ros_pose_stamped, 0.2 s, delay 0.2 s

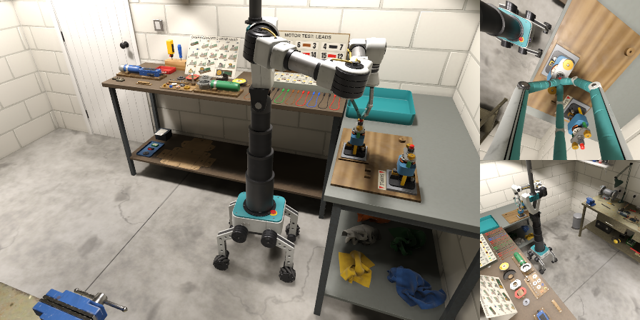R 464 -52 1046, 0 0 -100, 99 -14 0, 0, tips 0 -5 200, 5 3 200, -6 3 200. Base. Camera 248 -1418 1658, -21 81 -54, 97 23 -2
pose: {position: {x: 0.4644, y: -0.0524, z: 1.0458}, orientation: {x: 0.754, y: 0.657, z: 0.000, w: 0.002}}
gripper: {position: 0.0000}
thumb: {thumb_x: 0.0000, thumb_y: -0.0049, thumb_z: 0.2004}
index: {index_x: 0.0054, index_y: 0.0029, index_z: 0.2003}
middle: {middle_x: -0.0057, middle_y: 0.0031, middle_z: 0.2002}
base: {forward: 0.0000, left: 0.0000, turn_left: 0.000}

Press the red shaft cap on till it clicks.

pose: {position: {x: 0.4633, y: -0.0523, z: 1.0330}, orientation: {x: 0.754, y: 0.657, z: -0.001, w: 0.002}}
thumb: {thumb_x: 0.0000, thumb_y: 0.0053, thumb_z: 0.1970}
index: {index_x: -0.0056, index_y: -0.0031, index_z: 0.1962}
middle: {middle_x: 0.0037, middle_y: -0.0021, middle_z: 0.1958}
base: {forward: -0.0001, left: 0.0001, turn_left: 0.000}
